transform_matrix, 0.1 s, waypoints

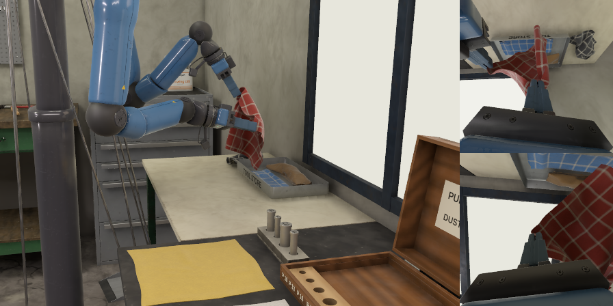R 467 -67 1018, 97 -6 -25, -1 96 -27, 2. L 453 67 1110, 53 0 -85, 20 97 12, 2. Base. Camera -31 -1522 1289, 27 93 -23, 96 -28 1
right matrix: -0.258 -0.008 0.966 0.467 -0.259 0.964 -0.062 -0.067 -0.931 -0.266 -0.251 1.018; gripper: 0.002
left matrix: -0.824 0.195 0.532 0.453 0.231 0.973 0.001 0.067 -0.517 0.124 -0.847 1.110; gripper: 0.002
base: 0.000 0.000 0.000

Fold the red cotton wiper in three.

right matrix: -0.346 -0.094 0.934 0.465 -0.422 0.904 -0.065 -0.064 -0.838 -0.416 -0.352 1.024; gripper: 0.000
left matrix: -0.788 0.323 0.525 0.452 0.384 0.923 0.008 0.074 -0.482 0.208 -0.851 1.106; gripper: 0.000
